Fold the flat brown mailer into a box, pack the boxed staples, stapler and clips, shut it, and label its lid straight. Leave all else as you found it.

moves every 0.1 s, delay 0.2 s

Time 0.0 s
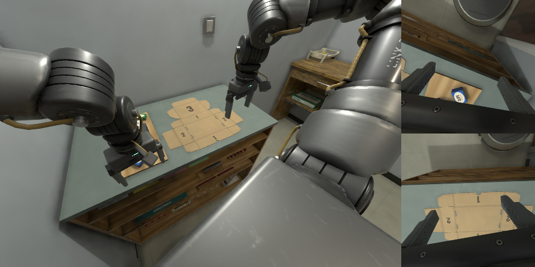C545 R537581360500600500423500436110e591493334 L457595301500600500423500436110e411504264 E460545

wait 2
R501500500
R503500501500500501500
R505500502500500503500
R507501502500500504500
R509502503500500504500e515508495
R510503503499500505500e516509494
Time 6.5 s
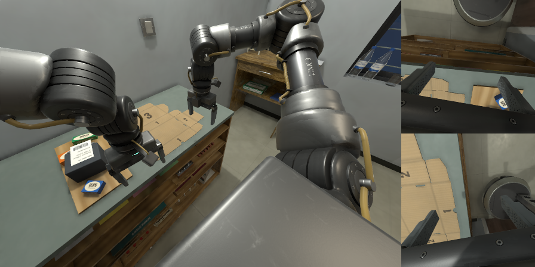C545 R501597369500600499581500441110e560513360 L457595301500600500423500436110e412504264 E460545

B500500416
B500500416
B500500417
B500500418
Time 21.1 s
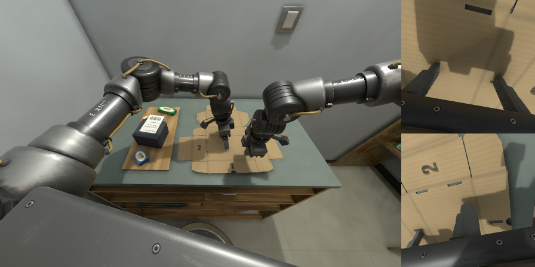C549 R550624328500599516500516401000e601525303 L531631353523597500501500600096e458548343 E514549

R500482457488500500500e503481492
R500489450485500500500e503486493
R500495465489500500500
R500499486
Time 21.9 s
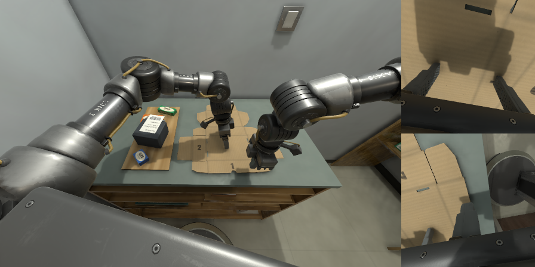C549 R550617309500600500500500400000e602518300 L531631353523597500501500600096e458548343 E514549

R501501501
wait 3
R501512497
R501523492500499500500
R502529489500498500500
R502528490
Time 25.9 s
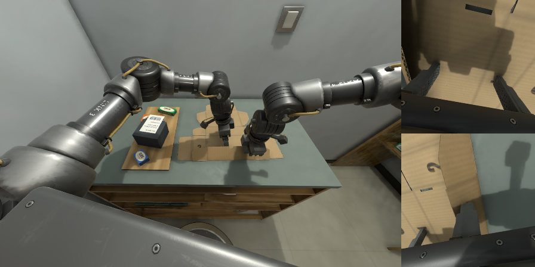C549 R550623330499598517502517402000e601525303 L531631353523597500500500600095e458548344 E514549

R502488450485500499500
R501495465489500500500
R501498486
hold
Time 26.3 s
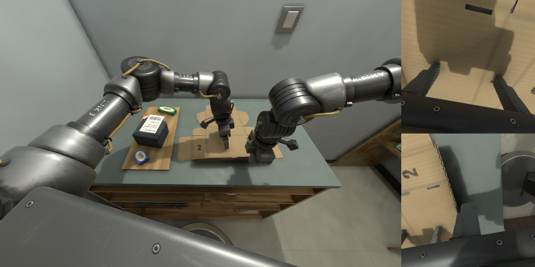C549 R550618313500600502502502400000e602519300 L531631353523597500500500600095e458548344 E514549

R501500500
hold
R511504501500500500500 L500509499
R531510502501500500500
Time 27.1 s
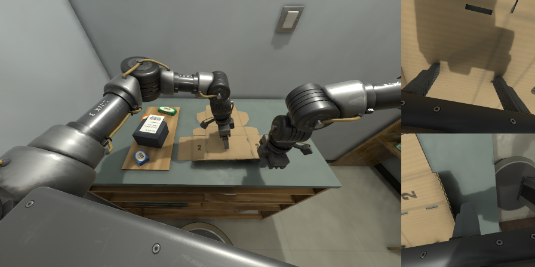C549 R563621312500600502502502400000e612522296 L531631353523597500500500600095e457548344 E514549

R507492538
R491490542
R478492537
R469496527
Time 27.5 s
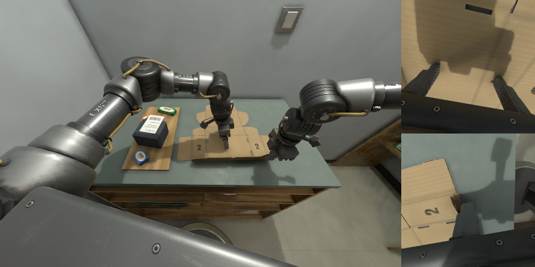C549 R572621323500600503503503400000e619523292 L531631353523597500500500600095e457548344 E514549

R468499515
R474501506
R482503501
R488503499
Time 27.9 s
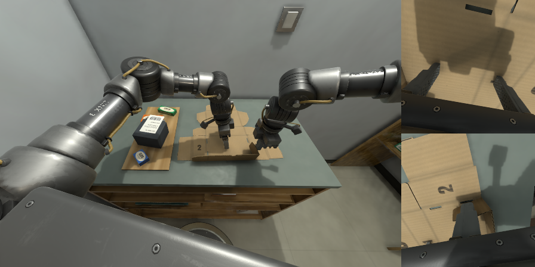C549 R559619332500600503503503400000e605523300 L531631353523597500500500600095e458548344 E514549

R494498500500496500500e495494500
R501488502500488500500
R507481505500483500500
R512481509500481500500
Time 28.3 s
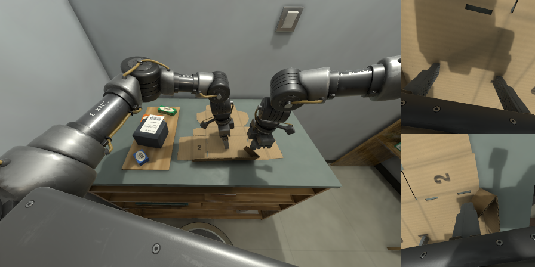C549 R556618332500600503510503401000e603521301 L531631353523597500500500600095e457548344 E514549

R515486512499480500500
R516492516499480500500
R517498519499480500500
R517502520500480500500
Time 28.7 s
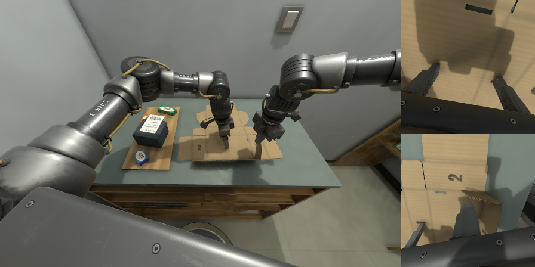C549 R561611335500600503534503406000e604517298 L531631353523597500500500600095e457548344 E514549

R517504520500480500500
R516505520500480499500e494499503
R516505520499480499500
R515505520500480499500
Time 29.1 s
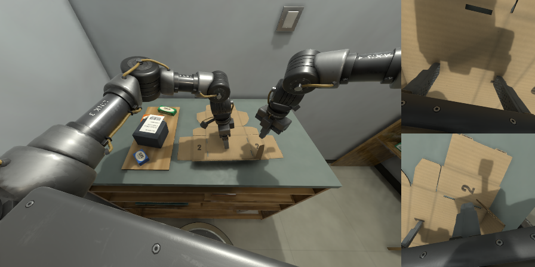C549 R568612344499600502562502422000e604517298 L531631353523597500500500600095e457548344 E514549

R515507520500480500500e498510505
R514509520500480500500e498513506
R513511520500480500500e495515508
R512512520500481499500e493516509
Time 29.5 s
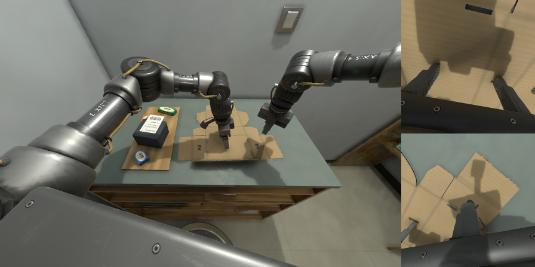C549 R573614351499600501580501440000e602518300 L531631353523597500500500600095e458548344 E514549

R509514519500481499500e492519510
R508516519500480500500e491520510
R506517519500480500500e489521510
R506518518500480500500e488521510
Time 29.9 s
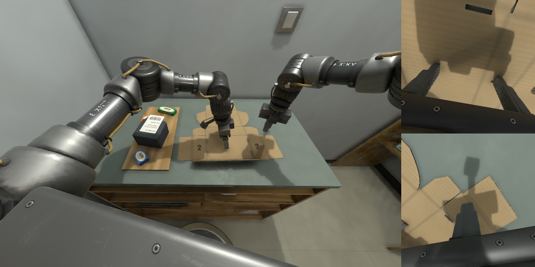C549 R577619358500600501593501464000e600525304 L531631353523597500500500600095e458548344 E514549

R504518518500480499500e485521510
R505519518500480499500e484525510
R503519514500484500500e486524508
R501518507e491520505
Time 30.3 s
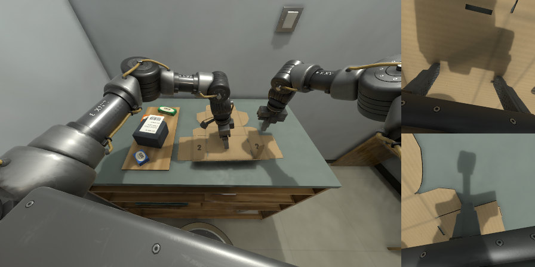C549 R580627366500600500600500496000e592537309 L531631353523597500500500600095e457548344 E514549

R498514503500498500500
R496507501
R494503500
R492502500
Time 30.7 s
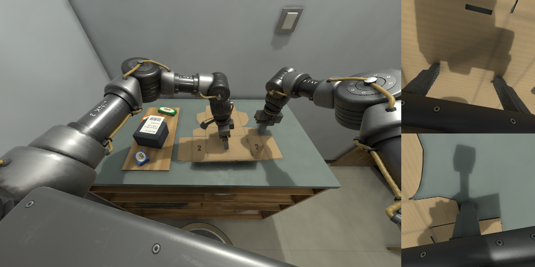C549 R580633368500600500600500503000e590543310 L531632353523597500500500600095e457549344 E514549

R493502501
hold
hold
R496499501
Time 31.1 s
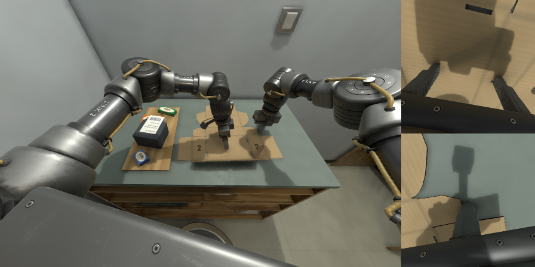C549 R578633368501600500600499502000e589543311 L531632353523597500500500600095e457549344 E514549

R496496501
R495493501
R495491501
R493489501
R492487501
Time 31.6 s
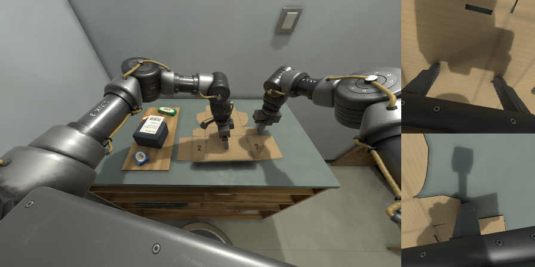C549 R578631368501600500600499502000e589542310 L531632353522597500500500600095e457549344 E514549

R489487501
R486487501
R483488501
R480490501
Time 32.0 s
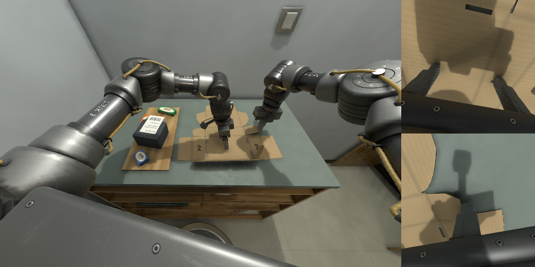C549 R576626368501600500600499502000e588538310 L531632353522597500500500600096e457549344 E514549

R478492501
R476496501
R476501501
R479500501
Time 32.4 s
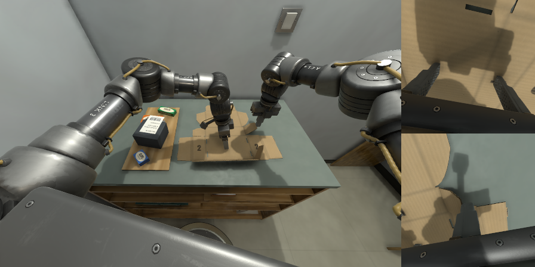C549 R571620368501600500600499502000e586534311 L531632354522597500500500600095e457549344 E514549

R479503501500500504500 L500510499
R479508500500500508500
R481511501499500512500
R483511501499500513500
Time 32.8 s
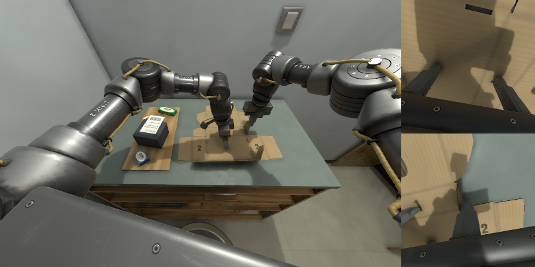C549 R561620368499600500600501503000e582535311 L531632353523597500500500600095e458549344 E514549

R487511501500500513500
R493508501500500510500
R508494501500500503500
R522480502500500496500
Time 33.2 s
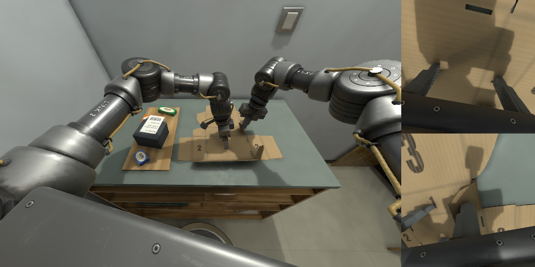C549 R554624367480598500598520503000e588541311 L531632353523597500500500600095e458549344 E514549

R530477502500500493500
R531485501500500493500
R531489502500500493500
R531491501500500494500
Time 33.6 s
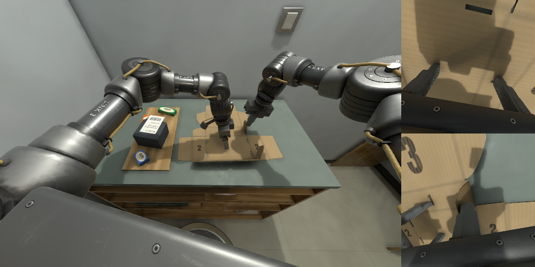C549 R561618368483599500599517503000e590536310 L531632353523597500500500600095e458549344 E514549

R534498491500500495500
R538507481500500496500
R539513475500500497500
R539515474499500497500
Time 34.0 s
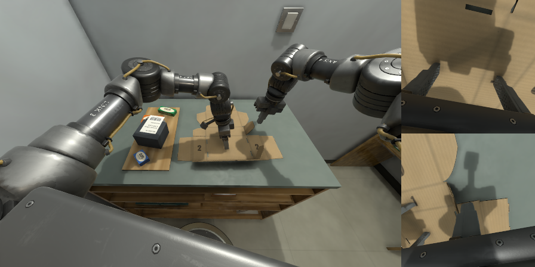C549 R574615366492600500600508503000e594531307 L532632353523597500500500600096e458549343 E514549

R537517474499500497500
R534520473500500497500
R527525471500500497500e531507481
R520529473500500497500e524510485
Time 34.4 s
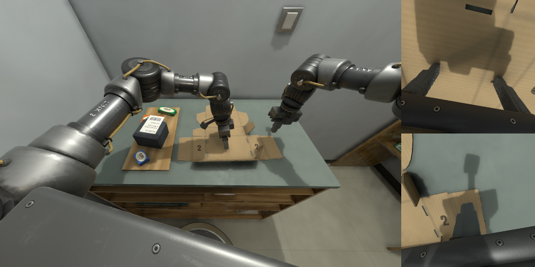C549 R589620356496600500600504503000e610532300 L531632353523597500500500600096e458549344 E514549

R510526483e513512493
R502519494e503509500
R497511500e498506503
R494504501
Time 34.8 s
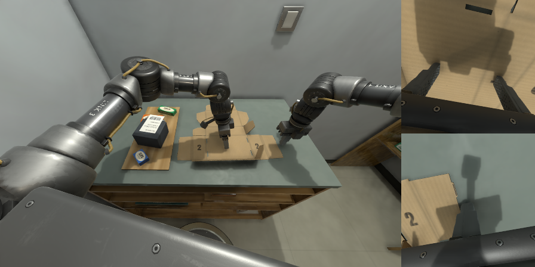C549 R597630345500600501600500503000e621535294 L531631353523597500500500600096e457548344 E514549

R493501502
R493501502
R495501502
hold
